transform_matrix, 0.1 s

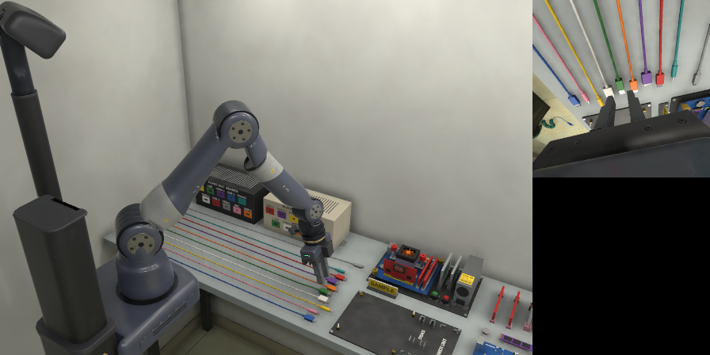R 407 -354 863, 1 -26 -97, 100 4 0, 24. Base. Camera -652 -841 1825, 74 47 -48, 54 -84 -1
matrix: -0.043 0.999 0.010 0.407 0.965 0.044 -0.257 -0.354 -0.258 -0.001 -0.966 0.863; gripper: 0.024
base: 0.000 0.000 0.000

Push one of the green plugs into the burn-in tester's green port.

matrix: -0.027 1.000 0.006 0.408 0.966 0.028 -0.258 -0.351 -0.258 -0.001 -0.966 0.857
